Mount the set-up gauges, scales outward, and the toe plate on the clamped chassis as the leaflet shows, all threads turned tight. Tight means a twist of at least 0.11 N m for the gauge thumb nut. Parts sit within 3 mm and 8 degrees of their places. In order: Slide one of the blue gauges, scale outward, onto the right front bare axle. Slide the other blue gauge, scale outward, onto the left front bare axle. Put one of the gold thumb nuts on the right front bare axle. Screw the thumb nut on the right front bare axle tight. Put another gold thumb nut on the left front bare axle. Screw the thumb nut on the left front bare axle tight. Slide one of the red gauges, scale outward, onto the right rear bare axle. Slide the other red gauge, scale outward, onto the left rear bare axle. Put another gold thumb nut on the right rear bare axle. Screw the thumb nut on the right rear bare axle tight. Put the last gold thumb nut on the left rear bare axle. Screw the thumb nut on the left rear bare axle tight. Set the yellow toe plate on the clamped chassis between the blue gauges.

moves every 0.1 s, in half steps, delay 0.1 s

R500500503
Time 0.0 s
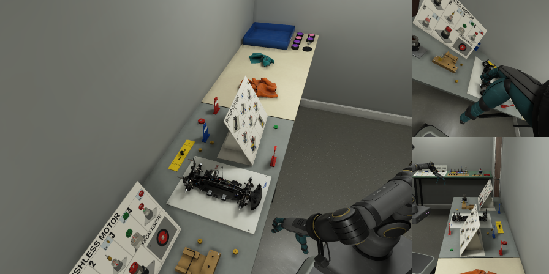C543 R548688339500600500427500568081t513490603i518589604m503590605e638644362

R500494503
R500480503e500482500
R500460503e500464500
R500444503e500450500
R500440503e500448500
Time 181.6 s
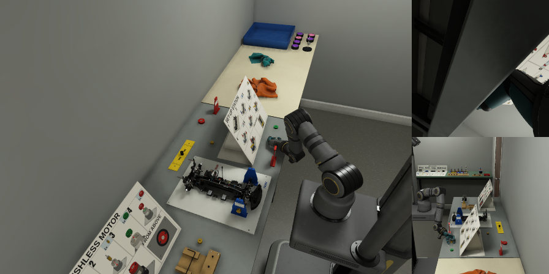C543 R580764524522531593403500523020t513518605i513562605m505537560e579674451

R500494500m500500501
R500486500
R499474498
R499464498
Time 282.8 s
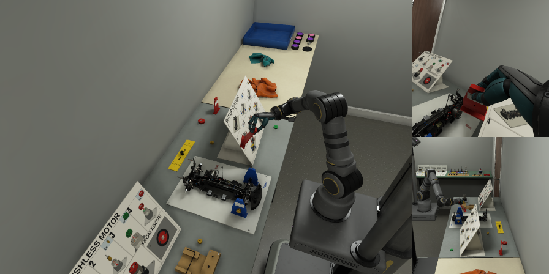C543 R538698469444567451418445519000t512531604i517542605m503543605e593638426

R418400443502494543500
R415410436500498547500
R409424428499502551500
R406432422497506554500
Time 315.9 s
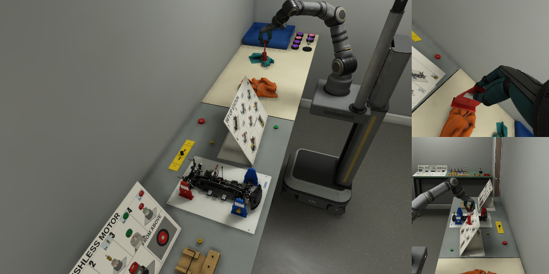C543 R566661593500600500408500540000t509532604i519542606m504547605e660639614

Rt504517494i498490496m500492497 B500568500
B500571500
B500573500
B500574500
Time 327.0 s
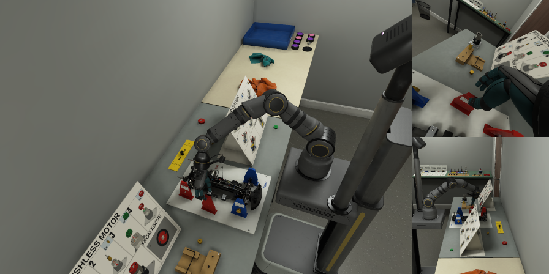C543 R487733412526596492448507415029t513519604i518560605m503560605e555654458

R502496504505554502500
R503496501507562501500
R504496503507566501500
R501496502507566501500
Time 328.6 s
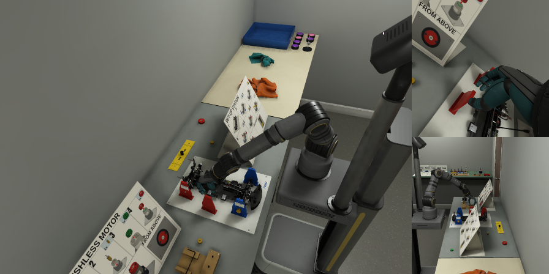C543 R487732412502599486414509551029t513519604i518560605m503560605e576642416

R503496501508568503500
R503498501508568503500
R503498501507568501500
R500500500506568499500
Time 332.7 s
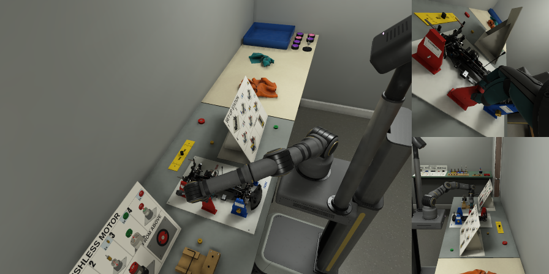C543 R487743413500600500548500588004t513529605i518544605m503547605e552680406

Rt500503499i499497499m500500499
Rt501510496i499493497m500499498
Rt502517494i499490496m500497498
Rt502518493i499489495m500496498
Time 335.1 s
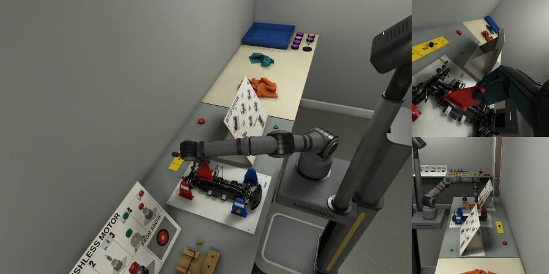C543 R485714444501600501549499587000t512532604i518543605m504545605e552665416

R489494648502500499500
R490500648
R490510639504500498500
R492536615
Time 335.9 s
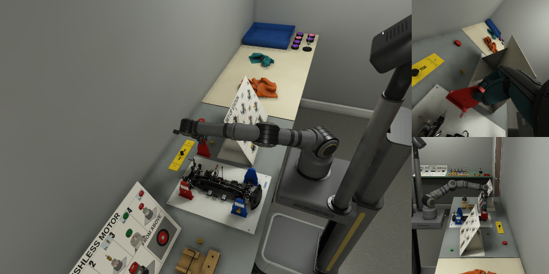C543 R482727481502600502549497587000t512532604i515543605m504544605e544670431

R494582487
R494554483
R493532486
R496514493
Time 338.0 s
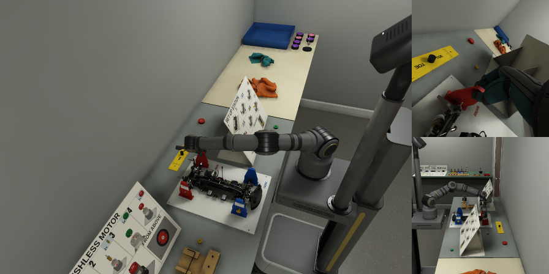C543 R480742478499600505538496593000t512532604i520542605m503545605e544674425

R501498502499514498500
R503498501498518496500
R504498503498522496500t504516494i496490496
R503496501498524496500
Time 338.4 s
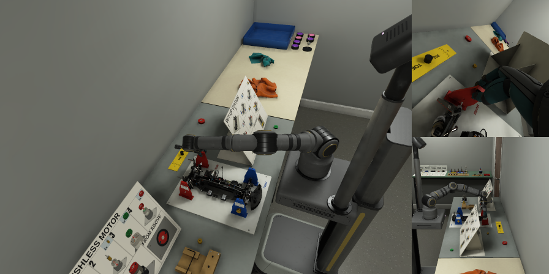C543 R480742478501600504546496589000t512532604i520542605m503545605e542677428

R502498504499520498500
R501498502499514498500i500487494
hold
hold
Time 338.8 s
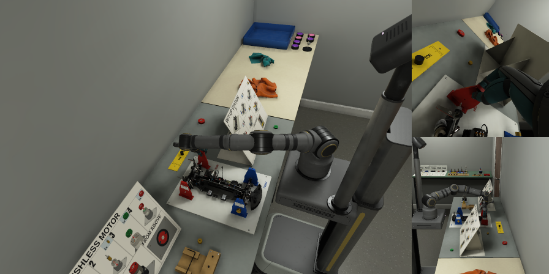C543 R480742478503600504555495584000t513532604i516544605m503544605e541680432

hold
R501498502500498500500
R501498502500494500500
R501498502501488502500
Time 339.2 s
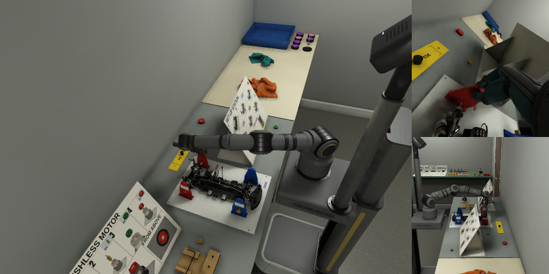C543 R480742478503600503556495583000t514532604i519543605m503544605e540681432

R503500501501482502500
R501498502502480504500
R503500501502478504500
R500498500501482502500
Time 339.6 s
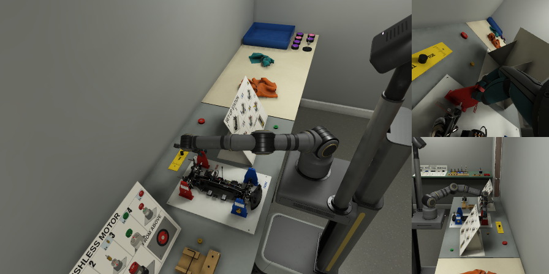C543 R480742478502600504548495588000t514532604i519543605m503544605e542678429

R503500501501488502500
R501498502
hold
hold
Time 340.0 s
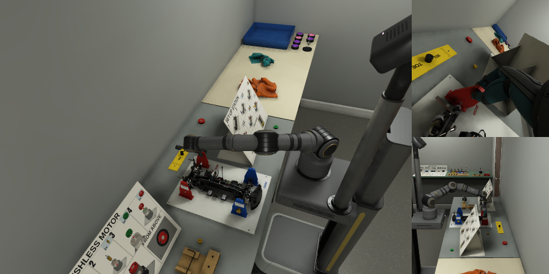C543 R480742478500600505540495591000t514532604i519543605m503544605e544675426

R500502500
R500504500
R499506498
R499506498
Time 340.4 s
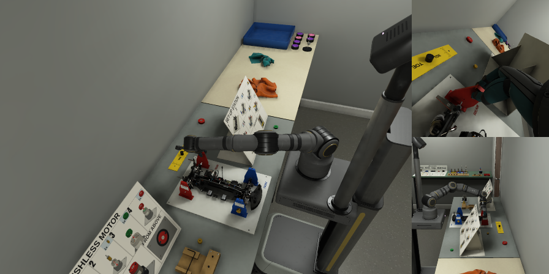C543 R480742478500600505540495592000t514532604i519543605m503544605e544675426

hold
hold
R500502500496498500500
R499500498492498502500
R498500496491500504500t502516493m500497498
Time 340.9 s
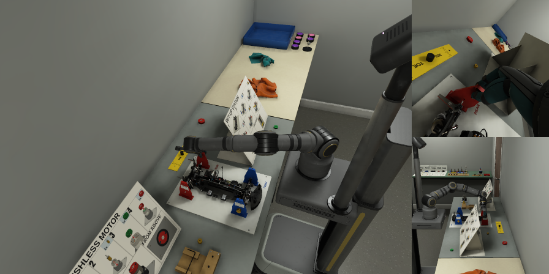C543 R480743477500600505540496592000t514532604i519543605m503544605e543676426

R498500496493500504500
R497500495495500503500
R497500495493500504500
R497500495491500504500
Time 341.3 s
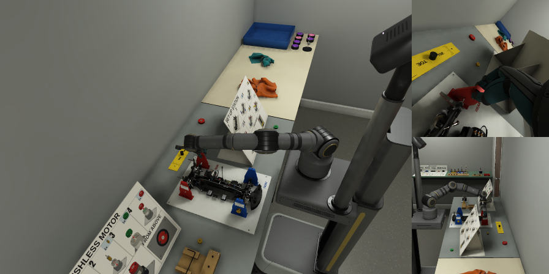C543 R479743476498600500540501592000t513532604i519542605m503544604e544674426

R497498495487500504500
R497498495487500504500e504492503
R499498494487500504500
R499498494
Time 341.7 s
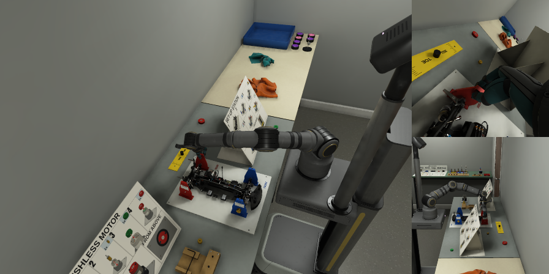C543 R479743475496600493540508592000t513532604i519542605m503545604e544672427

hold
R499498498
hold
hold
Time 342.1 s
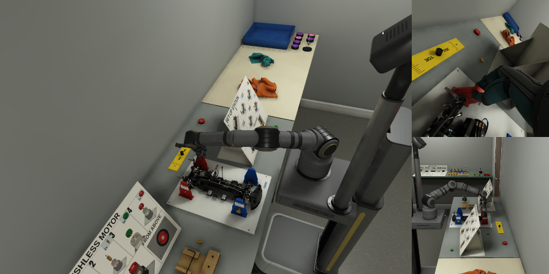C543 R479743474495599490539511591000t513532604i519543605m503545604e544672427

hold
Rt501509497i498494497m500498499
Rt500499500i500499500m500499500
Ri500501500m500501500
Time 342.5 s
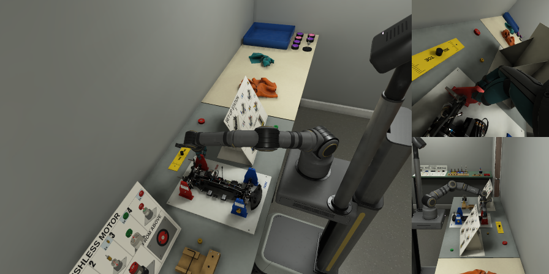C543 R478743473495599490539511591001t513531604i519544605m503545604e544672427

Rt500499500i501501500m500502500
Rt500499500i500502500m500503500
Rt500498500i500503500m500503500
Rt500492500i500512500m500509501
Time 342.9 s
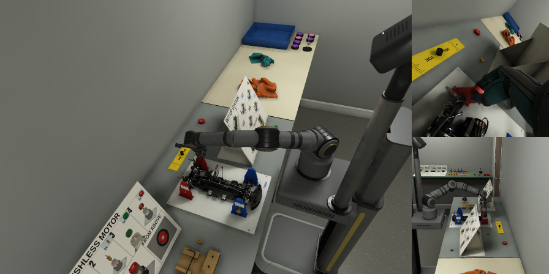C543 R478743473495599490539511591005t513529604i519545606m503547604e544672427

Rt500490500i500514500m500512501
Ri499511500
hold
hold
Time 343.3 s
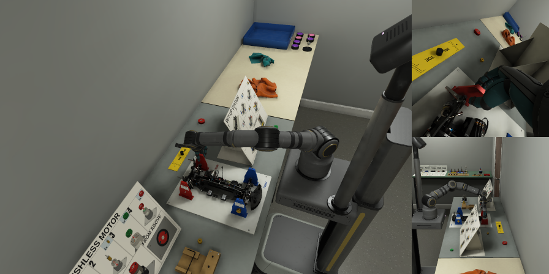C543 R478743473495599490539511591027t513520604i519559606m503559605e544672427

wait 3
R501496502
R501490502
R502478504
R502464504
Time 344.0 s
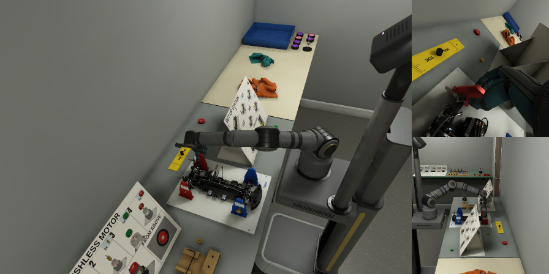C543 R478742473495599490539511591029t513519604i518560606m503560605e544672427

R503454505
R501448506
R503454505
R502464504
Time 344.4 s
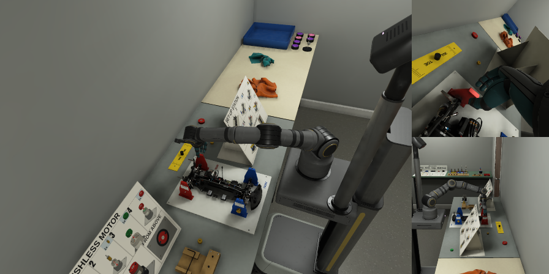C543 R479735474495599490539511591029t513519604i518560606m503560605e546668428

R502478504
hold
hold
hold
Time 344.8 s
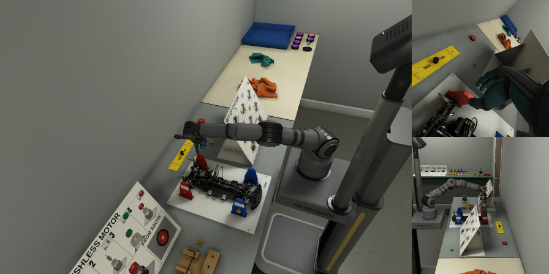C543 R479730474495599490539511591029t513519604i518560606m503560605e546667428

hold
Rt500497501i499504501m501497498
Rt500488502i498514502m501486488
Rt500479501i496523500m501480475
Rt500476498i496523497m501482464
Rt500482497i497515496
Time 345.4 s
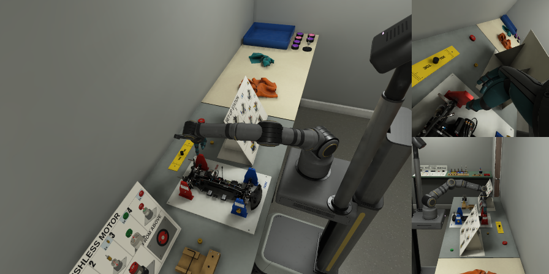C543 R479730474495599490539511591045t513503606i515579607m504542586e546667428

hold
Rm501499495
Rm501500496
R501496502t500502501i499497501
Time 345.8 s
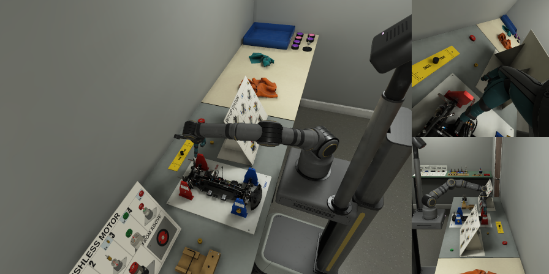C543 R479730474495599490539511591059t513490603i513586605m505536565e546667428

R501484502t500508501i499491500
R501470502t500511501i500488500
R501460502t500511501i500491500
R501460502t500509500i500490500
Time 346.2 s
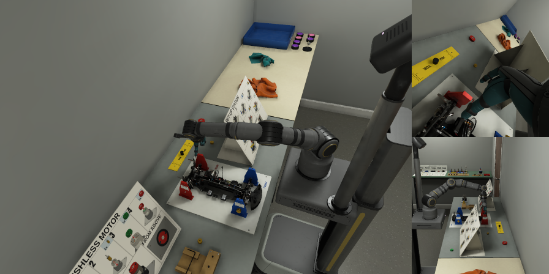C543 R479727474495599490539511591045t513498606i513575605m506536562e547665429

R501472502t500507499i500489500
Rt500508499i500491499
Rt500509500i500496500
Rt500509500i500498500
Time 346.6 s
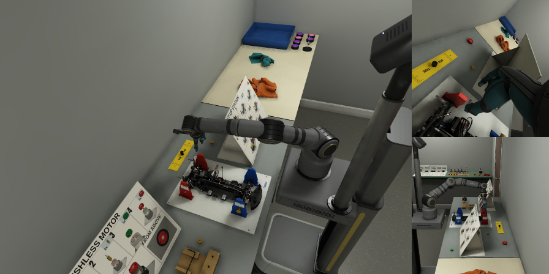C543 R479723474495599490539511591029t513509605i513564605m506536562e547664429

Rt500502500i500494500
Ri500499500
Rt500500499
Rt500503500 B507506501
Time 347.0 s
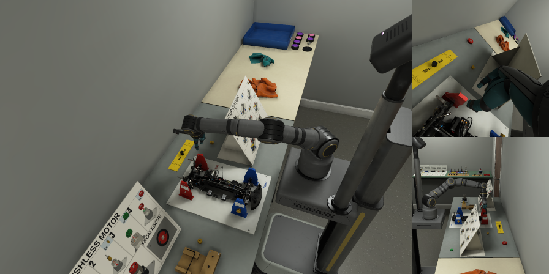C543 R479723474495599490539511591023t513513605i513561605m506536562e547664429

B519516503
B530526505
B535530505
Rt500501500 B532528504
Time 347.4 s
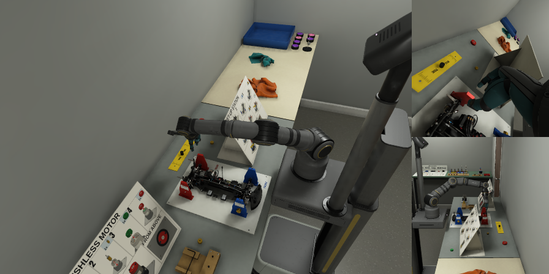C543 R467723470495599490538512592021t513516605i513562605m506536562e534664424

B523520503
hold
hold
hold
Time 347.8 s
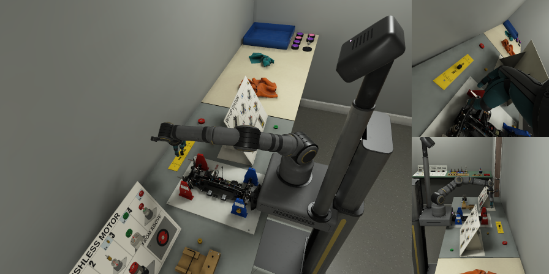C543 R457723465495599490538511592021t513516605i513562605m506536562e527664421

hold
hold
hold
hold
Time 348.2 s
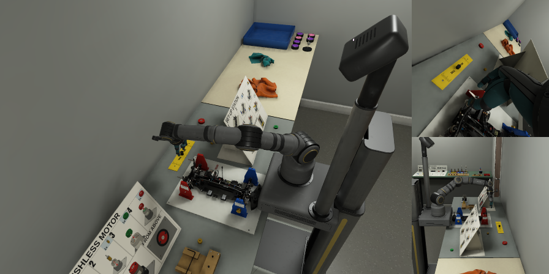C543 R458723466495599490538511592020t513516605i513562605m506536562e527664421

R493500494496496506500
R482500486489490514500
R467500472482482526500
R453496461476476538500
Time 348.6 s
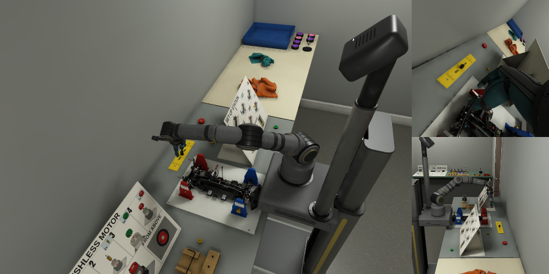C543 R455723464490599486534517593020t513516605i513562605m506536562e528663421

R443490454472474549500
R439482456472474553500
R439472460475478559500
R439464465478482561500
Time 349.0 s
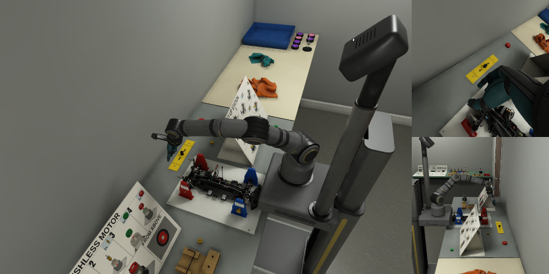C543 R443720454463586465508540591020t513516605i513562605m506536562e534654422

R441460477483488563500
R443462492486494564500
R449462509491504564500
R456462523493512565500
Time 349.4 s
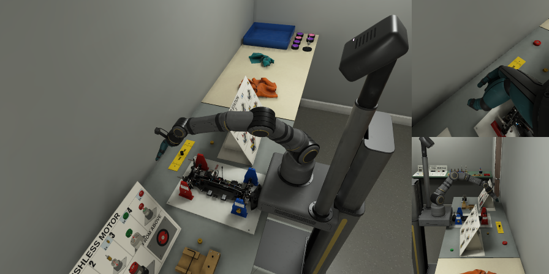C543 R433714450439566456488547587020t513516605i513562605m506536562e537649424

R465460543499520563500
R474458561501528559500
R487460579503536554500
R498464594503542549500
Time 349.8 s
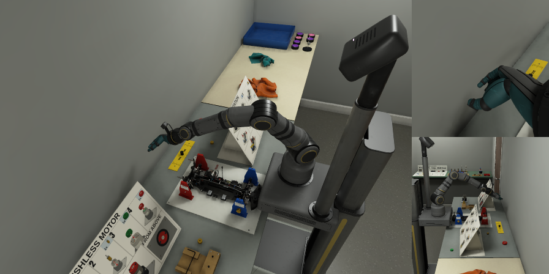C543 R426706458414538465482542589020t513516605i513562605m506536562e540646430

R512472605505548544500
R524480612506554537500
R536492618507560528500
R548500619506562522500
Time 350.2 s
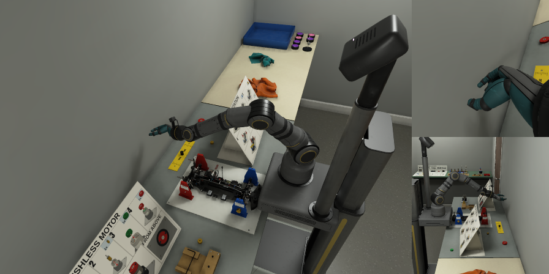C543 R428700481401513498503536593020t513516605i513562605m506536562e537648431

R557512617504564514500e473530490
R567522612502566508500
R574534604498568501500
R579542596494568496500
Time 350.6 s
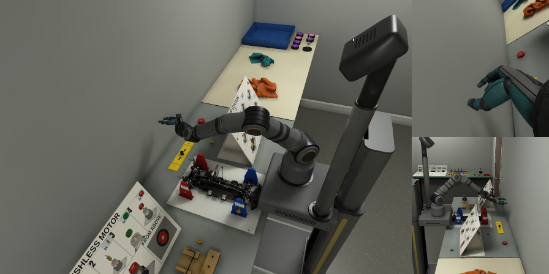C543 R440703502407506537537536586020t513516605i513562605m506536562e533653430

R581550583490566489500
R585556572486564484500
R586564559484562481500
R586572546481560478500
